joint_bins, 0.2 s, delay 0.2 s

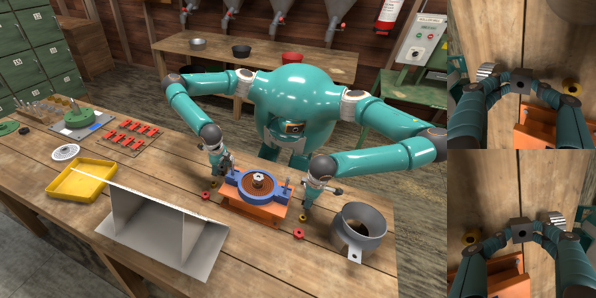R joints 116 69 -87 108 114 -88 -118, 423 -178 37, -32 -1 -95, -95 0 32, 28, tips 0 -22 145, 12 23 147, -12 23 147. L joints 119 69 -90 109 -65 86 62, 422 174 37, -31 0 -95, 95 0 -31, 28, tips 0 22 145, 12 -23 147, -12 -23 147. Torso joints 373. Base. Camera 1025 134 726, -68 -34 -66, -44 90 -1

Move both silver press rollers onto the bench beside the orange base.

128 128 128 128 128 128 128 31 128 110 134 128 145 134 128 144 134 128 128 128 128 128 128 128 31 128 145 134 128 111 134 128 112 134 128 128 128 128
